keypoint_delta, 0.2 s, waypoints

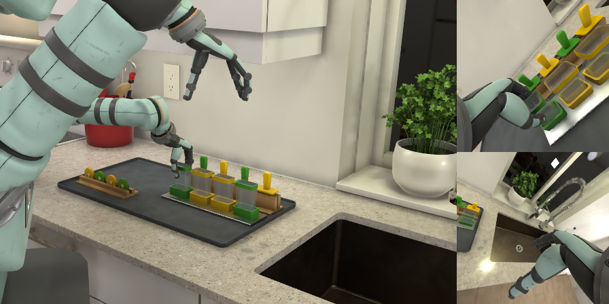R -17 191 963, 0 100 0, 97 0 26, 81, tips 13 -10 103, 18 89 104, 3 90 105. L -111 489 1395, 1 100 0, -59 1 -80, 20, tips 13 -21 104, 18 -54 106, 3 -55 105. Base. Camera 563, 1 29 96, 100 -2 0

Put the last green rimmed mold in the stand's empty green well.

R500500500500500500500500500 L501503500506501512488501489t501487496i499509497m500505498 B500500500
